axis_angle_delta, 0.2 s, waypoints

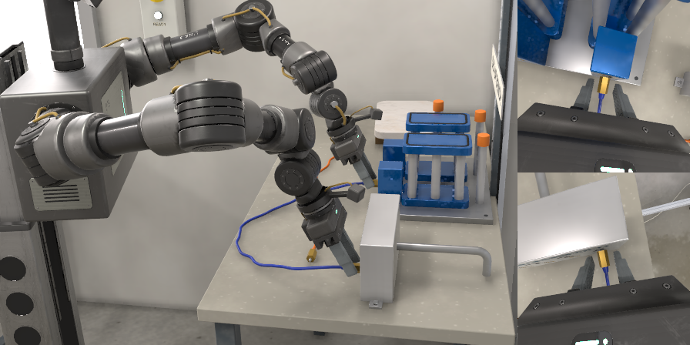R 605 -286 60, 44 -10 -89, -21 -98 0, 36. L 686 94 61, 44 -10 -89, -22 -98 0, 36. Base. Camera 493 -1485 771, -4 92 -40, 100 2 -6

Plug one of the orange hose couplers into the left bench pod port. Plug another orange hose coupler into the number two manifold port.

right position: -0.4 0.1 0.5
left position: -0.8 0.3 1.1; rotation: 0.03 0.10 0.99 0.5
base: 0.0 0.0 0.0
